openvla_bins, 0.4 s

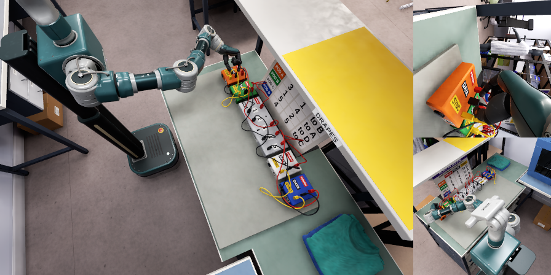R 150 -356 1026, 30 90 31, 93 -35 14, 12, tips 15 27 125, 15 66 125, 6 43 73, -10 41 65, -21 40 59. Base. Camera 1723, -5 -38 -92

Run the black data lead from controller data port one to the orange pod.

95 119 93 128 128 128 56 128 124 127 128 132 128 128 128 128 128 128 128 128 128 128 128 128 128
